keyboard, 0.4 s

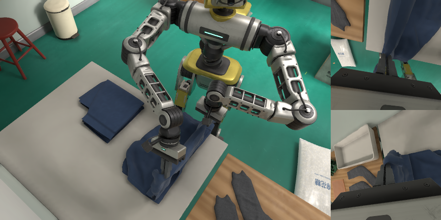R 16 810 295, -6 84 -54, -77 31 56, 3. L 190 866 533, 0 100 0, -80 0 59, 4. Base. Camera 1052, 2 82 57, 100 -2 0

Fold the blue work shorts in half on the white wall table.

R> x3
